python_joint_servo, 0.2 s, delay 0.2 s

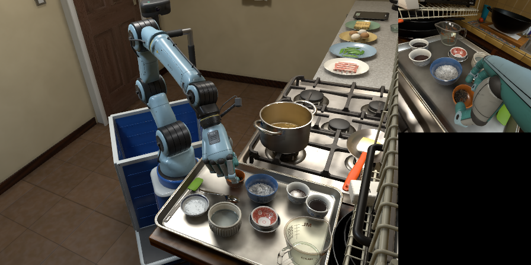R joints -13 -46 45 107 -11 33 47, 682 115 48, 12 32 -94, 94 -35 0, 33, tips 18 20 134, 18 91 135, 7 52 88, -12 48 78, -25 47 70. Camera 1376 -153 719, -80 19 -57, 28 96 -8
arm.servo_j([-0.232, -0.801, 0.793, 1.863, -0.188, 0.580, 0.823])
arm.gripper.move(0.033)
arm.move_thumb(0.018, 0.020, 0.134)
arm.move_index(0.018, 0.091, 0.135)
arm.move_middle(0.007, 0.052, 0.088)
arm.move_ring(-0.012, 0.048, 0.078)
arm.move_little(-0.025, 0.047, 0.070)

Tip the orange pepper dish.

arm.servo_j([-0.199, -0.832, 0.786, 1.848, -0.408, 0.682, 1.108])
arm.gripper.move(0.014)
arm.move_thumb(0.020, 0.033, 0.128)
arm.move_index(0.021, 0.075, 0.130)
arm.move_middle(0.007, 0.052, 0.087)
arm.move_little(-0.025, 0.047, 0.071)
